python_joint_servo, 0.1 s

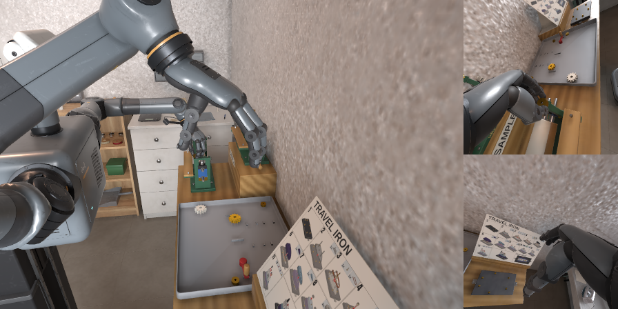R joints 38 122 11 120 111 -97 62, 413 -330 590, 0 0 -100, 91 -42 0, 96, tips 17 -13 122, 29 106 123, 6 107 125, -18 107 121. L joints -24 84 22 106 114 -65 -51, 445 462 196, -1 0 -100, -62 78 0, 14, tips 17 -33 122, 25 -64 124, 6 -63 123, -14 -43 56. Torso joints 755. Base. Camera 340 -730 775, 20 88 -44, 97 -22 1
right.servo_j([0.671, 2.127, 0.186, 2.088, 1.931, -1.686, 1.075])
right.gripper.move(0.096)
right.move_thumb(0.017, -0.013, 0.122)
right.move_index(0.029, 0.106, 0.123)
right.move_middle(0.006, 0.107, 0.125)
right.move_ring(-0.018, 0.107, 0.121)
left.servo_j([-0.419, 1.468, 0.388, 1.853, 1.986, -1.139, -0.883])
left.gripper.move(0.014)
left.move_thumb(0.017, -0.033, 0.122)
left.move_index(0.025, -0.064, 0.124)
left.move_middle(0.006, -0.063, 0.123)
left.move_ring(-0.014, -0.043, 0.056)
torso.move(0.755)
base.move(0.000, 0.000, 0.000)

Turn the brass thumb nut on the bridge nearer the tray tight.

right.servo_j([0.656, 2.134, 0.193, 2.084, 1.935, -1.677, 1.073])
left.servo_j([-0.478, 1.463, 0.427, 1.893, 1.941, -1.077, -0.784])
left.gripper.move(0.000)
left.move_thumb(0.018, -0.069, 0.103)
left.move_index(0.023, -0.044, 0.117)
left.move_middle(0.006, -0.048, 0.116)
left.move_ring(-0.013, -0.043, 0.056)
